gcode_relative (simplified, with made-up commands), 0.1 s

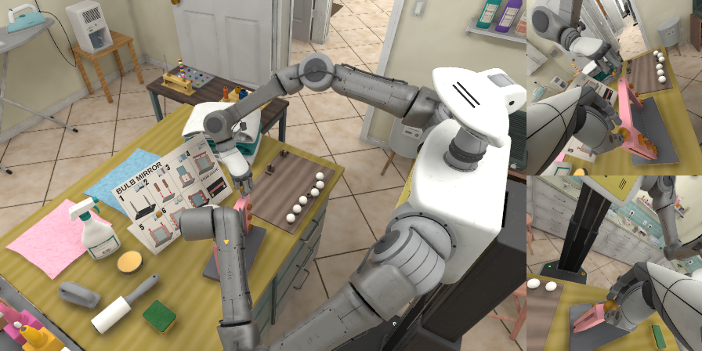R 601 42 262, 0 0 -100, -88 47 0, 16, tips 16 33 134, 26 66 136, 7 66 136, -11 47 60. L 566 237 261, 0 0 -100, -49 87 0, 14, tips 16 -35 134, 25 -66 136, 7 -66 135, -11 -44 72. Base. Camera 157 669 1120, 35 -60 -72, -87 -50 -1

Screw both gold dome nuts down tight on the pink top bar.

T1 G91 G1 X-0.5 Y2.1 Z-5.7 A-0.1 B0.1 C1.0 S1.9
T2 G91 G1 X0.0 Y0.0 Z0.0 A0.0 B0.0 C0.0 S14.6
